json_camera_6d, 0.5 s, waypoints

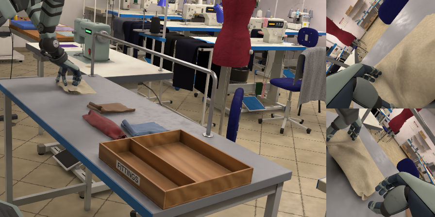R -408 -112 1845, -9 95 30, 79 -11 60, 25, tips 12 21 105, 18 58 106, 3 58 105, -11 58 102. L -466 -136 2042, -8 95 30, -81 11 -58, 81, tips 12 8 104, 18 -85 105, 3 -88 105, -11 -84 102. Base. Camera 1354, 9 -95 -30
{"right": {"position": [-0.408, -0.112, 1.845], "rotation": [-0.602, -0.293, 0.743, 0.793, -0.112, 0.599], "gripper": 0.025, "thumb": [0.012, 0.021, 0.105], "index": [0.018, 0.058, 0.106], "middle": [0.003, 0.058, 0.105], "ring": [-0.011, 0.058, 0.102]}, "left": {"position": [-0.466, -0.136, 2.042], "rotation": [0.583, 0.287, -0.760, -0.809, 0.111, -0.578], "gripper": 0.081, "thumb": [0.012, 0.008, 0.104], "index": [0.018, -0.085, 0.105], "middle": [0.003, -0.088, 0.105], "ring": [-0.011, -0.084, 0.102]}, "base": [0.000, 0.000, 0.000]}

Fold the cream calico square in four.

{"right": {"position": [-0.408, -0.111, 1.845], "rotation": [-0.602, -0.293, 0.743, 0.793, -0.111, 0.599], "gripper": 0.025, "thumb": [0.012, 0.020, 0.105], "index": [0.018, 0.058, 0.106], "middle": [0.003, 0.058, 0.105], "ring": [-0.011, 0.058, 0.102]}, "left": {"position": [-0.466, -0.138, 2.041], "rotation": [0.582, 0.286, -0.761, -0.808, 0.096, -0.582], "gripper": 0.074, "thumb": [0.012, -0.001, 0.106], "index": [0.018, -0.081, 0.106], "middle": [0.003, -0.086, 0.106], "ring": [-0.011, -0.080, 0.102]}, "base": [0.000, 0.000, 0.000]}
